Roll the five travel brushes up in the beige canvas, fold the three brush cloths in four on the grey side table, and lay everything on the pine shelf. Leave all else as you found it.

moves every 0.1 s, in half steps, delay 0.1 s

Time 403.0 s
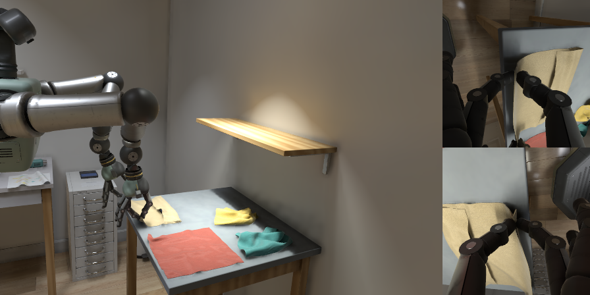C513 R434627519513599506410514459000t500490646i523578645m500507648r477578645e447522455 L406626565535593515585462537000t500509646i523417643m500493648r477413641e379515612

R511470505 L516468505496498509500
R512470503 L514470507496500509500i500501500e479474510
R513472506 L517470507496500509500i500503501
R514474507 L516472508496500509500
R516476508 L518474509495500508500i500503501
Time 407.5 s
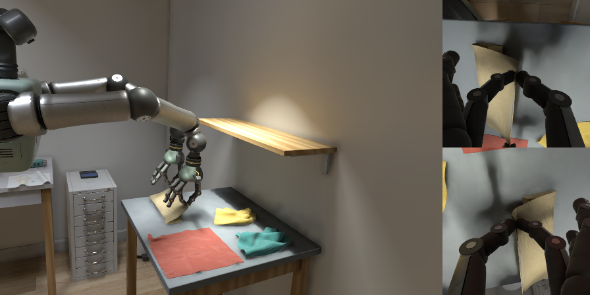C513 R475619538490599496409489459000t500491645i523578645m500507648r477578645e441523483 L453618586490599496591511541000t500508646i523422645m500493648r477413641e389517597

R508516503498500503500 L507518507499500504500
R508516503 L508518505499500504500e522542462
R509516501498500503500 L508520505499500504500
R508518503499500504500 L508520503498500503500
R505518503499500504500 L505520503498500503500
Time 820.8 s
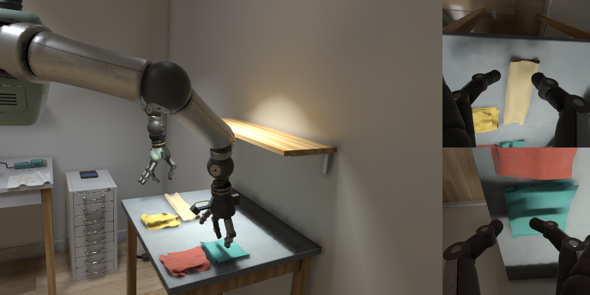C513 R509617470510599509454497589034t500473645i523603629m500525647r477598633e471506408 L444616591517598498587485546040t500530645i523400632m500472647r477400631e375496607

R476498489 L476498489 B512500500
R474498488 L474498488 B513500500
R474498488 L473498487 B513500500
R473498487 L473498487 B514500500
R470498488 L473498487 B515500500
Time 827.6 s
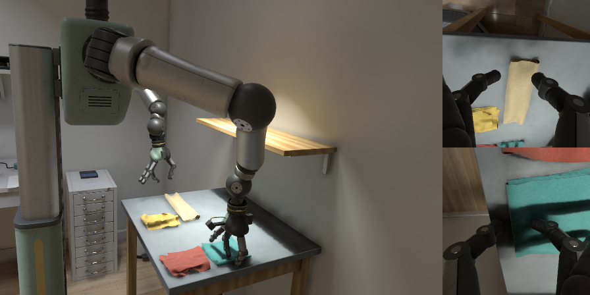C513 R519633469501600499454501589035t500473645i523603629m500526646r477598633e515514413 L444616592517598498587485546040t500530645i523400632m500472647r477400631e391497637

R508502481
R507500483
R505500484
R503502488
Rm500500501
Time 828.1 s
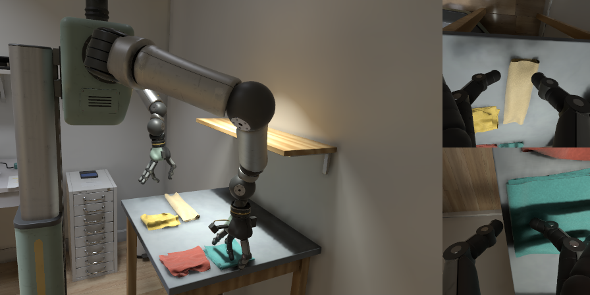C513 R521633465501600499454501589035t500473645i523603629m500526646r477598633e513513410 L444616592517598498587485547040t500530645i523400632m500472647r477400631e391497637

hold
R499500497
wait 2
R502502494
R503502488
R505500484m500499500
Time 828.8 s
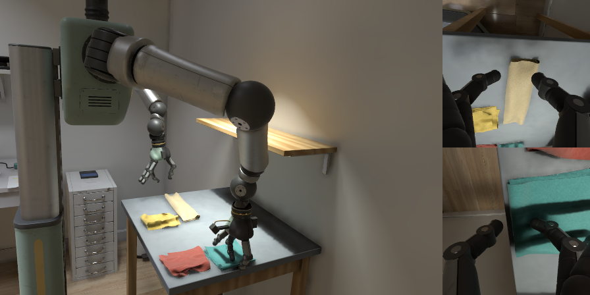C513 R521633464501600499454501589035t500473645i523603629m500526647r477598633e513513409 L444616592517598498587485546040t500530645i523400632m500472647r477400631e391497637

R507500483
R508502481
R509502479
R508500481
R507500483
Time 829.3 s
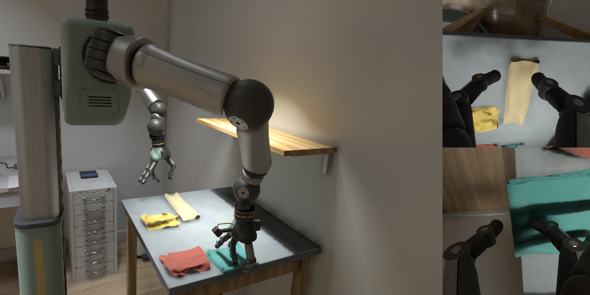C513 R523633460501600499454501589035t500473645i523603629m500526647r477598633e512512406 L444616592517598498587485546040t500530645i523400632m500472647r477400631e391497636

R505500484
R504500486
R503502492
hold
R498500499
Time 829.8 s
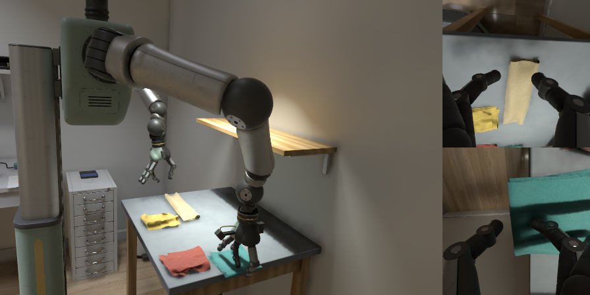C513 R525633457501600499454501589035t500473645i523603629m500526647r477598633e511512404 L444616592517598498587485546040t500530645i523400632m500472647r477400631e391497637

hold
R498500499502500501500t500498500m500501500
R499500497505500503500t500496500m500504500
R501498496510500507500m500505500
R501498496518500509500
R502498494524500511500
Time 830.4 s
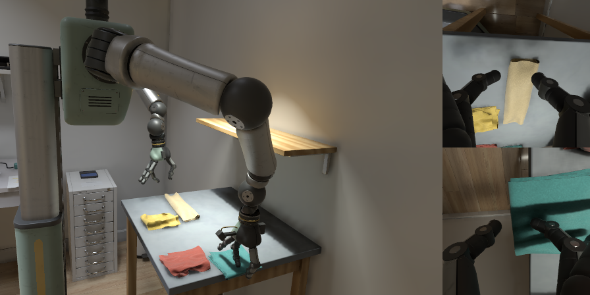C513 R525633456498600503454497589039t500471645i523603629m500528646r477598633e510511401 L444616592517598498587485546040t500530645i523400632m500472647r477400631e391497636

R502500494526500512500m500501500
R501500496525500514500m500499500
R499502497526502515500m500499500
R499504497527502513500
R499504497527500513500
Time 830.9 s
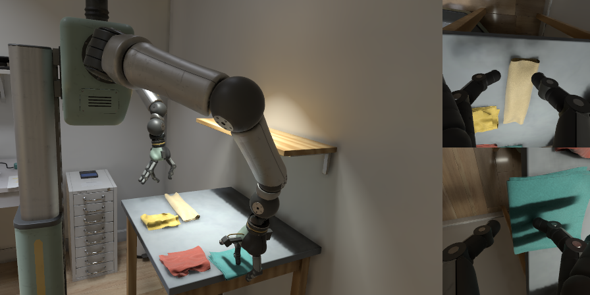C513 R526633456486596525456471585042t500469645i523603629m500529646r477598633e505511394 L444616592517598498587485546040t500530645i523400632m500472647r477400631e391497636

R499506497526500512500
R499506497526500512500
R498506496526500512500
R498506499525502514500
R500506500526502515500
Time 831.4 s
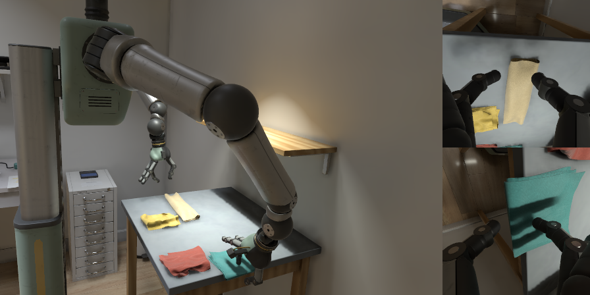C513 R526635456475584547461446575042t500469645i523603629m500529646r477598633e503515392 L444616592517598498587485546040t500530645i523400632m500472647r477400631e391497637

R498504499526500512500
R497504501526500512500
R497506501526500512500
R496506502526500512500
R496504502523500513500
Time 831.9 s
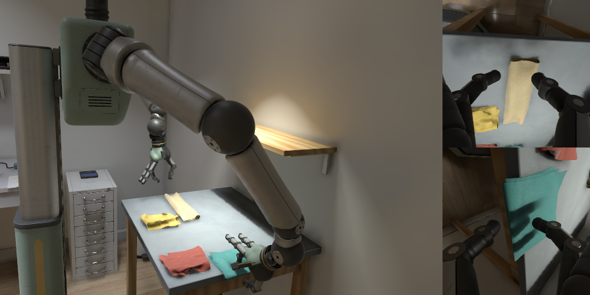C513 R526636456465567566469426559042t500469645i523603629m500529646r477598633e502523395 L444616592517598498587485546040t500530645i523400632m500472647r477400631e391497637

R496504502519502510500
R498502503516502508500
R497502501513500506500
R497500501
hold
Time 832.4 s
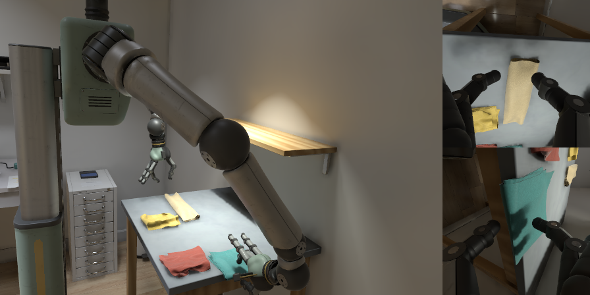C513 R525637457460551576476414545042t500469645i523603629m500529646r477598633e501532402 L444616592517598498587485546040t500530645i523400632m500472647r477400631e391497637

hold
hold
Rt500504500m500497500
Rt500505500m500495500
Rt500505500
Rt500505500m500495500
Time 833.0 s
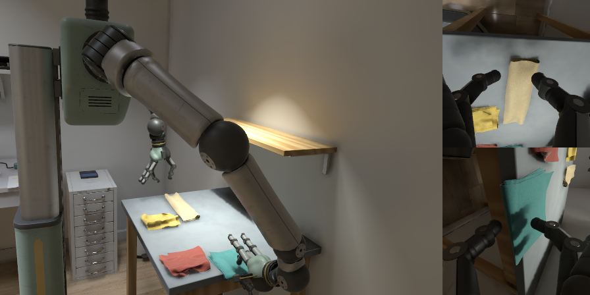C513 R525637457460551576477414545036t500472645i523603629m500526646r477598633e501533402 L444616592517598498587485546040t500530645i523400632m500472647r477400631e391497637

Rt500505500m500495500
Rt500505500m500495500
Rt500505500m500495500
Rt500505500m500495500
Rt500505500m500495500
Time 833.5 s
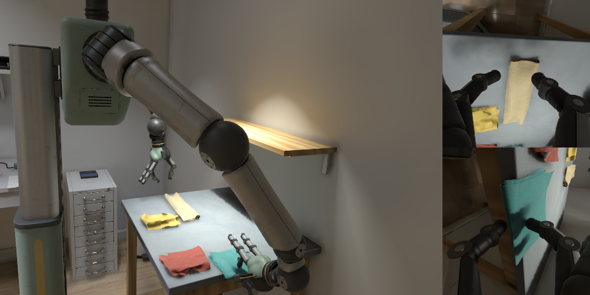C513 R525637457460551576477414545023t500479645i523603629m500519646r477598633e501533402 L444616592517598498587485546040t500530645i523400632m500472647r477400631e391497636

Rt500505500m500495500
Rt500505500m500495500
Rt500505500m500495500
Rt500505500m500495500
Rt500505500m500495500
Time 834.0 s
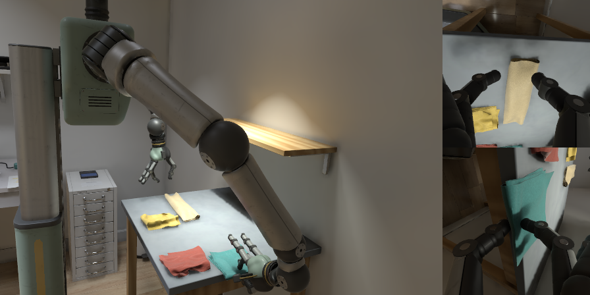C513 R525637457460551576477414545010t500485645i523603629m500513647r477598633e501533402 L444616592517598498587485546040t500530645i523400632m500472647r477400631e391497636

Rt500505500m500495500
Rt500505500m500494499
Rt500505500m500493499
Rt500505500m500497499
Rt500506500
Rt500506499
Rt500507499
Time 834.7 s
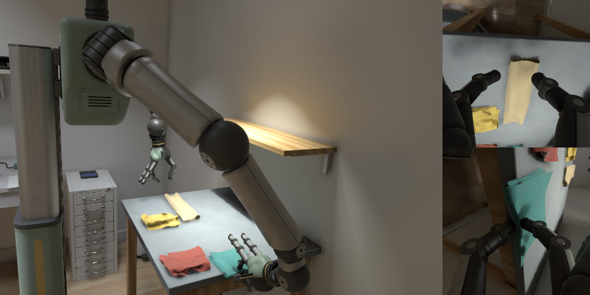C513 R525637457460551576477414545003t500492646i523603629m500513648r477598633e501533402 L444616592517598498587485546040t500530645i523400632m500472647r477400631e391497637

Rt500510495i500498502m500480492r500503498
Rt500519489i500494505m500466481r500499500
Rt500525483m500456471r500496503
Ri500494505m500457472r500494505
Ri500494505r500494505
Rt500523485i500494505r500493505
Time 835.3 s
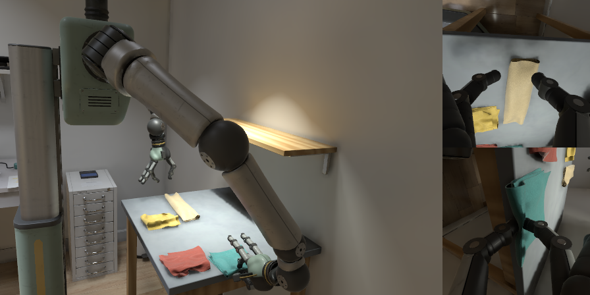C513 R525636457460550577477414544000t500496644i523597634m500513648r477596635e501533402 L444616592517598498587485547040t500530645i523400632m500472647r477400631e391497637

Ri500493505
Ri500493504
Rr500495503
Ri500495503r500495503
Ri500493504r500495503
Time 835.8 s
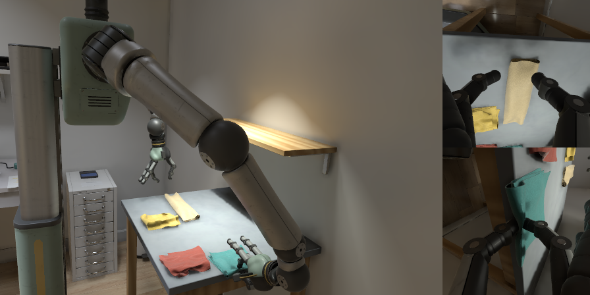C513 R525637457460550577477413544000t500496644i523588640m500513648r477589640e501533402 L444616592517598498587485546040t500530645i523400632m500472647r477400631e391497637

Ri500493504r500496502
Ri500495502
Ri500497501r500498501
Ri500498501r500498501
Ri500498501r500497501
Rr500498501
Rr500498501
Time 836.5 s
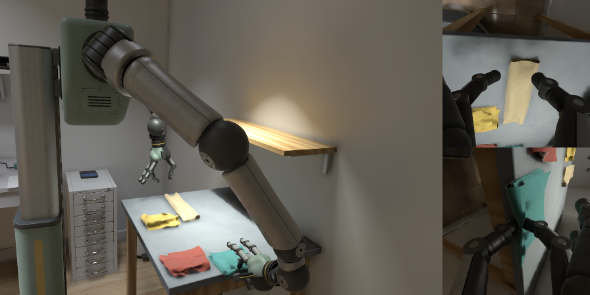C513 R525637457460550577477413544000t500496644i523580644m500513648r477582644e501533402 L444616592517598498587485546040t500530645i523400632m500472647r477400631e391497637

Rr500498501
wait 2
R498490499497500498500
R496478502495502497500r500499500
R496464507492502497500
R495454508491500496500
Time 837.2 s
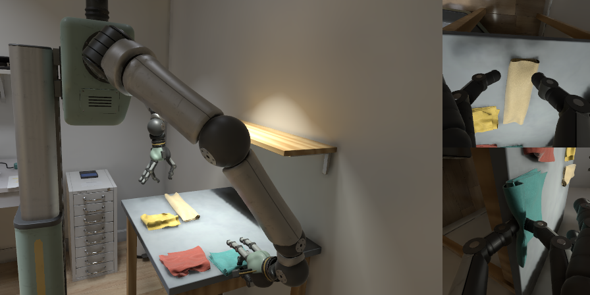C513 R525634457461553576476415547000t500496644i523578645m500513648r477578645e501530399 L444616592517598498587485546040t500530645i523400632m500472647r477400631e391497636

R492450512490498493500
R488450514490500493500e498448467
R487452516489500495500
R486454517489500495500
R487456520489500495500
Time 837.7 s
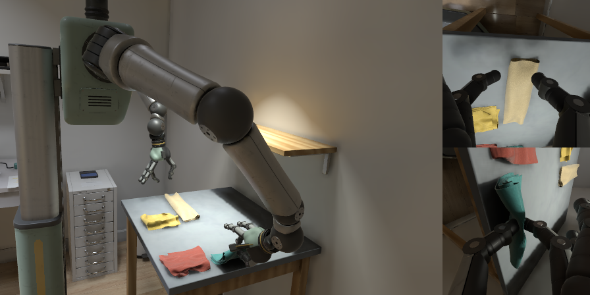C513 R522621461464562570472421555000t500496645i523578645m500513648r477578645e500516389 L444616592517598498587485547040t500530645i523400632m500472647r477400631e391497636

R486456522489498495500
R484456521490498493500
R484456521490500493500
R481456521489500495500
R481456521491500496500
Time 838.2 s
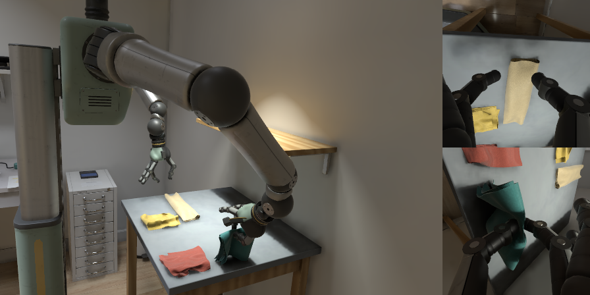C513 R519610466468571563467429563000t500496645i523578645m500513648r477578645e498508383 L444616592517598498587485546040t500530645i523400632m500472647r477400631e391497637

R482456520491500496500
R482456520491500496500
R483462518493498496500
R485466516493498496500
R486474510494500498500
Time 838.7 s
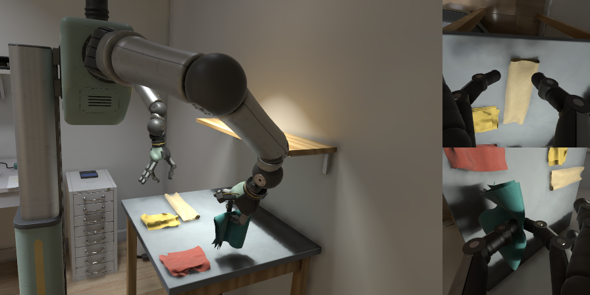C513 R514599472470577556464436568000t500496645i523578645m500513648r477578645e496503380 L444616592517598498587485546040t500530645i523400632m500472647r477400631e391497637

R490480508497500498500
R494488506498500499500
hold
hold
hold
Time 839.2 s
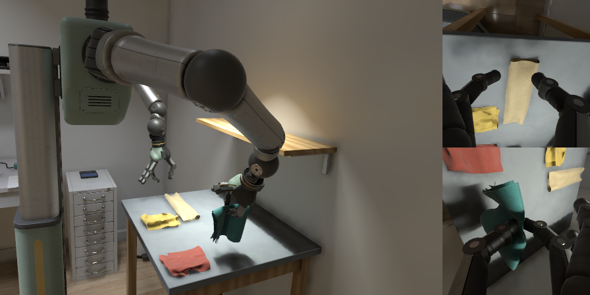C513 R513596473471579554464439570000t500496645i523578645m500513648r477578645e495502379 L444616592517598498587485546040t500530645i523400632m500472647r477400631e391497636

hold
hold
hold
hold
hold
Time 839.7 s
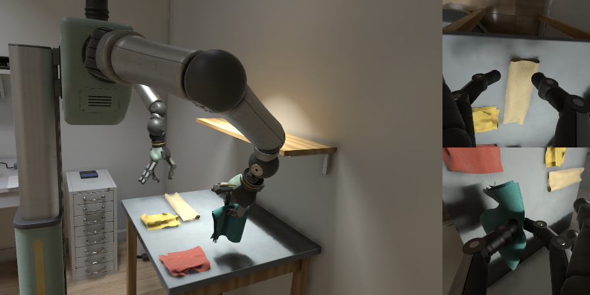C513 R513596473471579554464438570000t500496645i523578645m500513648r477578645e495502379 L444616592517598498587485546040t500530645i523400632m500472647r477400631e391497636

hold
hold
hold
hold
hold
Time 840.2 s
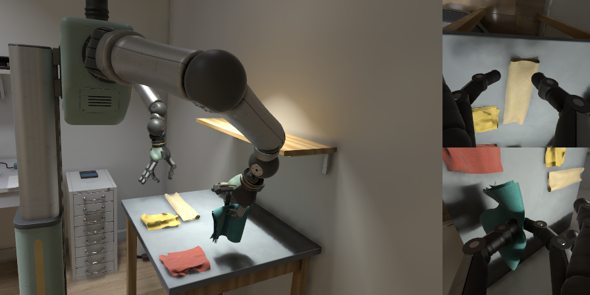C513 R513596473471579554464438570000t500496645i523578645m500513648r477578645e495502379 L444616592517598498587485546040t500530645i523400632m500472647r477400631e391497636

R494484501
R491468506
R488452511
R487442513
R486440515
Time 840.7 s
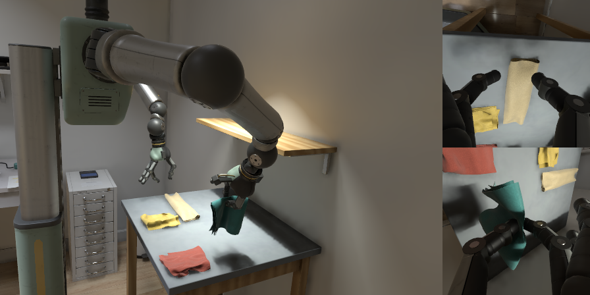C513 R511588475471579554464439570000t500496645i523578645m500513648r477578645e494500378 L444616592517598498587485546040t500530645i523400632m500472647r477400631e391497636

R487438516
R487436516e499476497
R486438517e500480500
R486438517e499484502
R486438517
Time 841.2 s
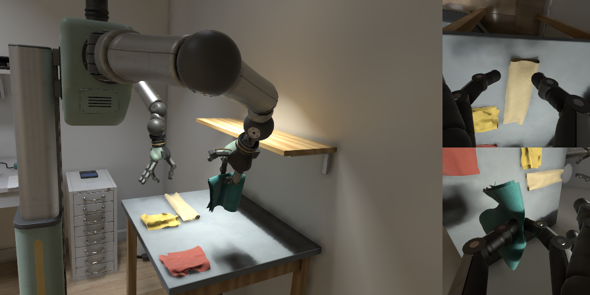C513 R507572479472579554464439570000t500496645i523578645m500513648r477578645e492495376 L444616592517598498587485546040t500530645i523400632m500472647r477400631e391497637

R488438518
R488438518
R491438518
R491436521
R490436519
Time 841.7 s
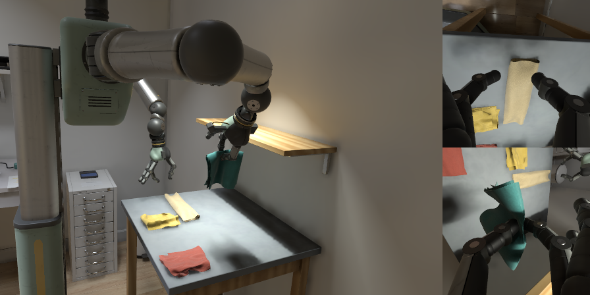C513 R505555484472579554464439570000t500496645i523578645m500513648r477578645e493491377 L444616592517598498587485546040t500530645i523400632m500472647r477400631e391497636

R491432521
R491430521501500498500
R491430521
R493430522
R494430524
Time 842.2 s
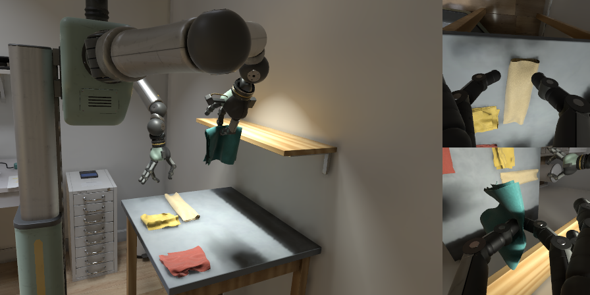C513 R503536490472579554463439570000t500496645i523578645m500513648r477578645e496487379 L444616592517598498587485546040t500530645i523400632m500472647r477400631e391497637

R494436524e519474522
R494438524502500501500e515470522
R494446524
R495454526
R497460529
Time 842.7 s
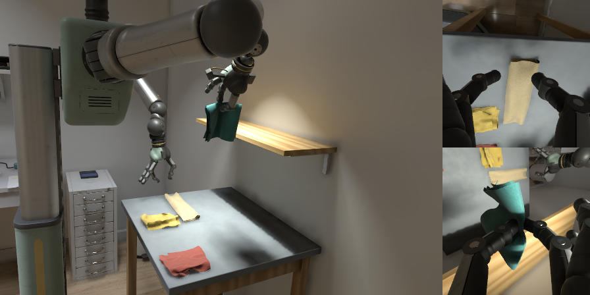C513 R502520496472579554463439570000t500496645i523578645m500513648r477578645e500480385 L444616592517598498587485546040t500530645i523400632m500472647r477400631e391497637

R501466532
R510470540
R519474548
R529476555
R538478556
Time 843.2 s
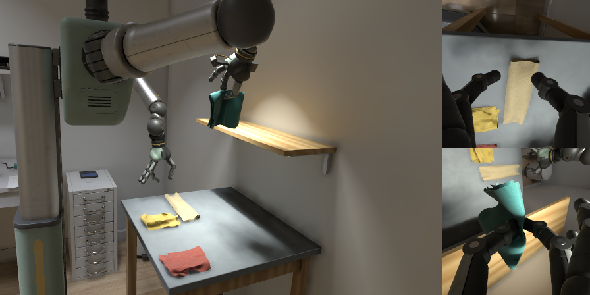C513 R505512507472579554463439570000t500496645i523578645m500513648r477578645e507474395 L444616592517598498587485547040t500530645i523400632m500472647r477400631e391497637

R544484553
R546488550
R547494541e516480551
R547498531
R548498525
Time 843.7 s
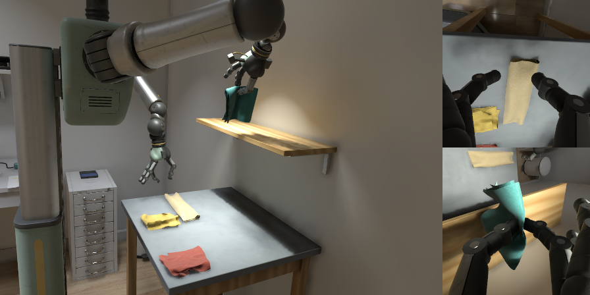C513 R518509521471579554463439570000t500496645i523578645m500513648r477578645e513469411 L444616592517598498587485546040t500530645i523400632m500472647r477400631e391497637

R548502525
R550504526
R553506528
R556508527
R555512526
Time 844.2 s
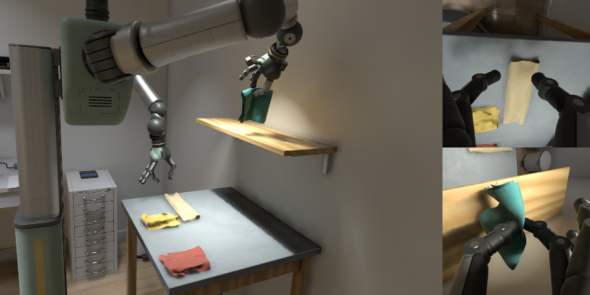C513 R532510529471579555463438570000t500496645i523578645m500513648r477578645e516467423 L444616592517598498587485547040t500530645i523400632m500472647r477400631e391497637

R550512523
R543512519
R534510513
R525508509
R512504503
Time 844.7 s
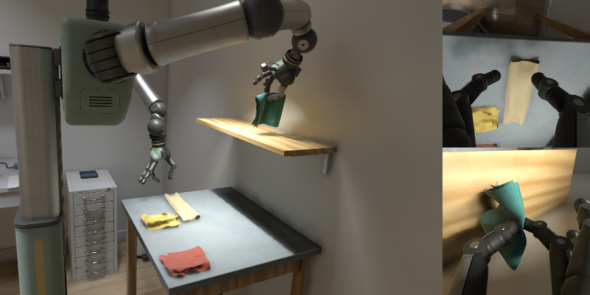C513 R545513535471579555463438570000t500496645i523578645m500513648r477578645e518465435 L444616592517598498587485547040t500530645i523400632m500472647r477400631e391497637

hold
hold
hold
hold
hold
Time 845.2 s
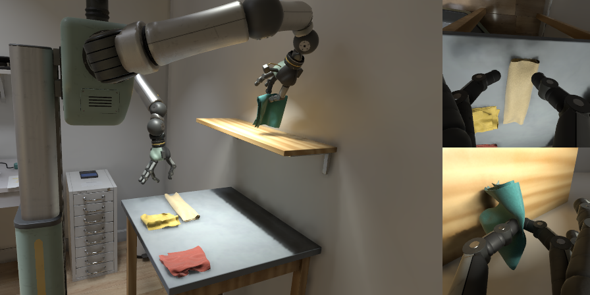C513 R546514536472579555463438570000t500496645i523578645m500513648r477578645e518465437 L444616592517598498587485546040t500530645i523400632m500472647r477400631e391497637

hold
hold
hold
R496498495
hold
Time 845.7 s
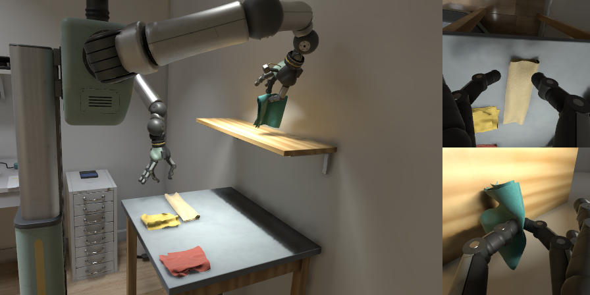C513 R546514536472579555463438570000t500496645i523578645m500513648r477578645e518465437 L444616592517598498587485547040t500530645i523400632m500472647r477400631e391497637

hold
hold
R502506494
R503512488
R508516481
R510518478502500501500
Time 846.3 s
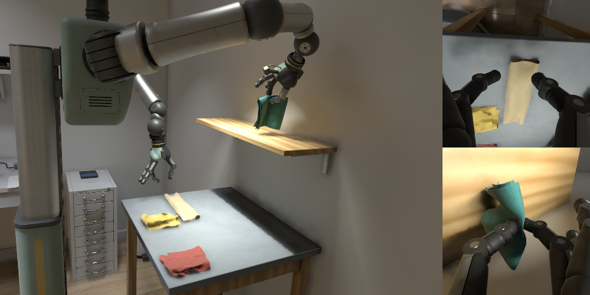C513 R546515535472579555463438570000t500496645i523578645m500513648r477578645e518466436 L444616592517598498587485547040t500530645i523400632m500472647r477400631e391497637

R509520475
R509518475502500501500
R510516473502500501500
R510512473502500501500e499502490
R510512473503500502500e499500490
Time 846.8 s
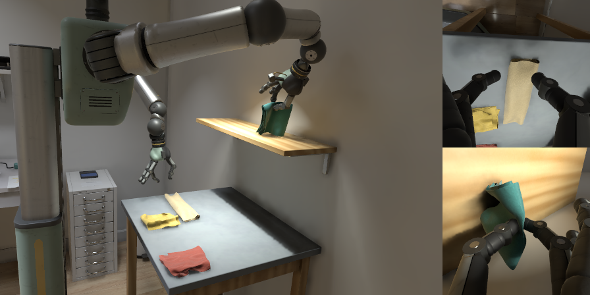C513 R550521528471578556464437569000t500496645i523578645m500513648r477578645e519469432 L444616592517598498587485546040t500530645i523400632m500472647r477400631e391497637

R511510472e499502490
R511510469503500502500e501508491
R510510471
R513512470504500501500
R511512472504500501500
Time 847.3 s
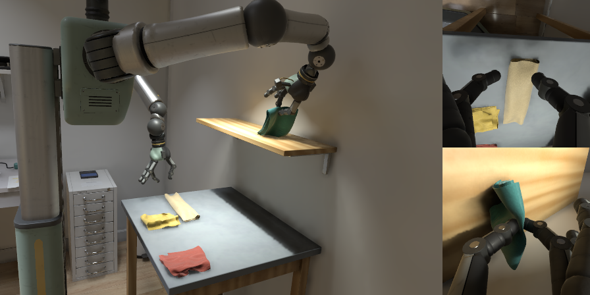C513 R554524521469576558465435567000t500496645i523578645m500513648r477578645e518470428 L444616592517598498587485547040t500530645i523400632m500472647r477400631e391497637

R511510472503500502500
R511508472503500502500
R511510472503500502500
R509512472503500502500
R510512473503500502500
